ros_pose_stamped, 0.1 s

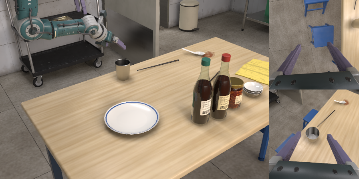R 355 -71 201, 65 37 -66, 49 -87 0, 80. L 386 308 263, 9 -10 -99, -6 -99 10, 80. Camera -250 -1137 729, 47 71 -53, 82 -57 -3
right_pose: {position: {x: 0.3553, y: -0.0707, z: 0.2014}, orientation: {x: -0.881, y: -0.231, z: -0.399, w: 0.106}}
right_gripper: {position: 0.0800}
left_pose: {position: {x: 0.3857, y: 0.3078, z: 0.2626}, orientation: {x: 0.997, y: -0.029, z: 0.048, w: 0.050}}
left_gripper: {position: 0.0800}

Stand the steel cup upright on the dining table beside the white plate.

right_pose: {position: {x: 0.3554, y: -0.0707, z: 0.1985}, orientation: {x: -0.881, y: -0.232, z: -0.398, w: 0.106}}
left_pose: {position: {x: 0.3857, y: 0.3078, z: 0.2607}, orientation: {x: 0.997, y: -0.029, z: 0.048, w: 0.050}}
